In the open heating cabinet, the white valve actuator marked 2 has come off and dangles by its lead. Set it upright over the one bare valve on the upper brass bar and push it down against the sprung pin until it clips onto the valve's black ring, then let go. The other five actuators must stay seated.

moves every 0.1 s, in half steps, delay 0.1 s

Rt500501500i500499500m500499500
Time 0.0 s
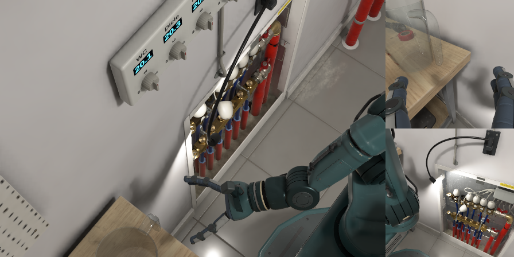C568 R492808330407536492493504600106t500437622i510562623m490562623e585753357

R506520511511496492500t500509500i500491500m500491500
R511552526531490480500t500512500i500488500m500488500
R515572538544484472500t500511500i500489500m500489500
R518578541547482469500t500508499i500490499m500490499
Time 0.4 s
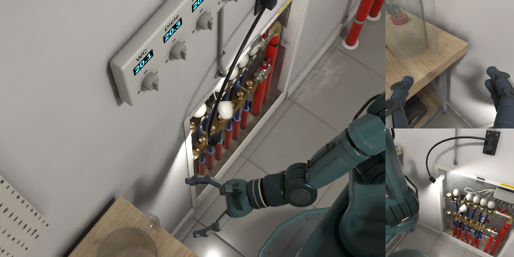C568 R493815334411545493487490599092t500446623i510552624m490552624e585753357

R517578540547482469500t500507499i500490499m500490499
R517578540547484469500t500506500i500491500m500491500
R516578542548484471500t500506500i500495500m500495500
R518580541548482471500t500500501i500498500m500498500
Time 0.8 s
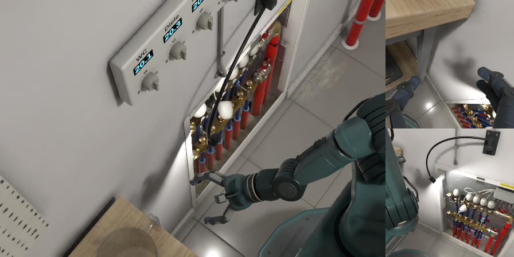C568 R497833343424565502470462588073t500454622i510542623m490542623e580754355

R518582541548480473500t500511501i500487500m500487500
R518582541548480475500t500501500i500499500m500499500
R518580543551478477500t500503499e438530481
R520580543551476478500e439540479
